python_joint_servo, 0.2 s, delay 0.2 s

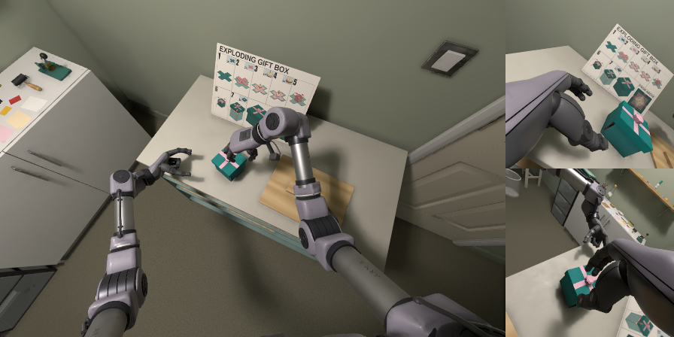R joints 27 -5 83 -147 99 113, 512 -25 171, -1 3 -100, 21 98 3, 44, tips 15 17 124, 23 76 125, 5 76 126, -11 41 64, -27 38 58. L joints 19 16 70 83 -63 2, 571 185 84, -9 -93 -34, -99 6 10, 82, tips 15 2 125, 25 -95 125, 5 -96 125, -11 -40 66, -27 -37 60. Torso joints 676. Base. Head -10 68. Camera 216 -10 804, 37 -7 -93, -17 -98 0
right.servo_j([0.472, -0.093, 1.454, -2.558, 1.732, 1.975])
right.gripper.move(0.044)
right.move_thumb(0.015, 0.017, 0.124)
right.move_index(0.023, 0.076, 0.125)
right.move_middle(0.005, 0.076, 0.126)
right.move_ring(-0.011, 0.041, 0.064)
right.move_little(-0.027, 0.038, 0.058)
left.servo_j([0.340, 0.279, 1.214, 1.454, -1.101, 0.035])
left.gripper.move(0.082)
left.move_thumb(0.015, 0.002, 0.125)
left.move_index(0.025, -0.095, 0.125)
left.move_middle(0.005, -0.096, 0.125)
left.move_ring(-0.011, -0.040, 0.066)
left.move_little(-0.027, -0.037, 0.060)
torso.move(0.676)
base.move(0.000, 0.000, 0.000)
head.move(-0.175, 1.186)

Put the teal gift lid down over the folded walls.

right.servo_j([0.457, -0.072, 1.501, -2.538, 1.774, 1.989])
right.move_thumb(0.015, 0.018, 0.124)
right.move_index(0.023, 0.077, 0.125)
right.move_middle(0.005, 0.077, 0.126)
right.move_ring(-0.012, 0.040, 0.066)
right.move_little(-0.027, 0.038, 0.059)
left.servo_j([0.345, 0.289, 1.215, 1.461, -1.105, 0.039])
left.move_index(0.025, -0.096, 0.125)
left.move_little(-0.027, -0.038, 0.060)
